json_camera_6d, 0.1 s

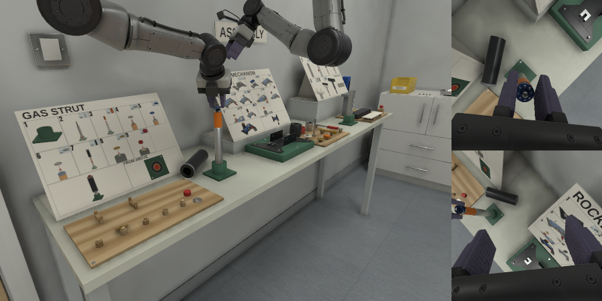R 15 -358 985, -54 82 18, -20 -33 92, 94. L -26 -156 836, 10 62 78, 98 5 -17, 25. Base. Camera 1168, -3 -94 -34
{"right": {"position": [0.015, -0.358, 0.985], "rotation": [-0.818, -0.460, -0.344, -0.203, -0.329, 0.922], "gripper": 0.094}, "left": {"position": [-0.026, -0.156, 0.836], "rotation": [0.142, -0.784, 0.604, 0.985, 0.050, -0.167], "gripper": 0.025}, "base": [0.000, 0.000, 0.000]}

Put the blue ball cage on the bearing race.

{"right": {"position": [0.016, -0.357, 0.985], "rotation": [-0.818, -0.460, -0.344, -0.203, -0.329, 0.922], "gripper": 0.094}, "left": {"position": [-0.026, -0.154, 0.837], "rotation": [0.142, -0.784, 0.604, 0.985, 0.049, -0.167], "gripper": 0.018}, "base": [0.000, 0.000, 0.000]}
